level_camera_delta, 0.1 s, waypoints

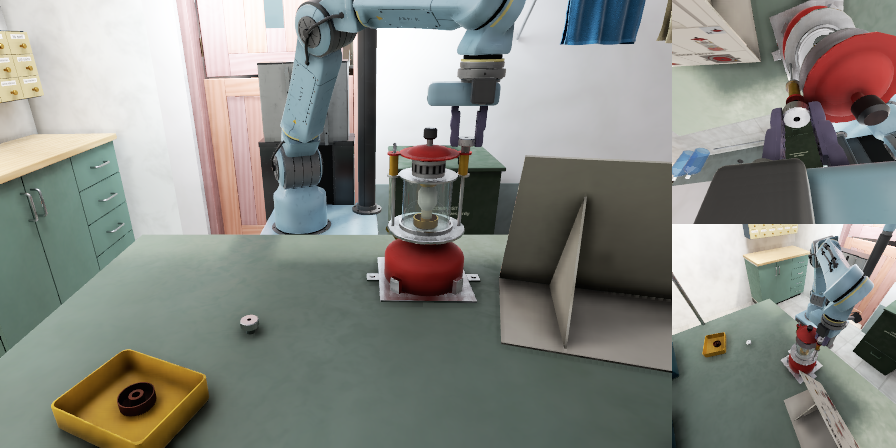R 218 147 692, 0 100 -1, -99 0 15, 25. Base. Camera 405, -1 39 92, 100 3 0

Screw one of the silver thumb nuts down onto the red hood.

R494499491500599499492 B500500500
